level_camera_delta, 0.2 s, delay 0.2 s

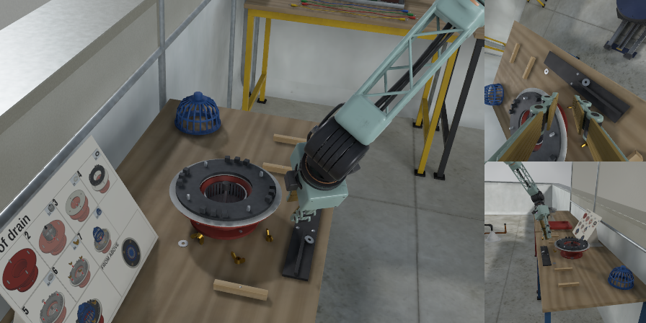R 170 798 1031, -7 82 57, 19 57 -80, 34. Base. Camera 931, 3 55 83, 100 -5 0

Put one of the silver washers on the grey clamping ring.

R511511504535461481500 B500500500
